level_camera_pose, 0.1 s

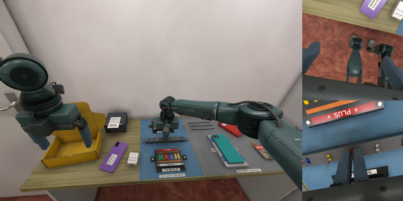R 79 497 442, 1 100 0, -100 1 -6, 6. L -240 278 220, 0 100 0, 100 0 6, 110. Base. Camera 536, 0 52 85, 100 0 0
R520624360501600500400501494006 L440569305500600500600500506110 B500500500

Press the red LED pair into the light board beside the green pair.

R520624360501600500400501495000
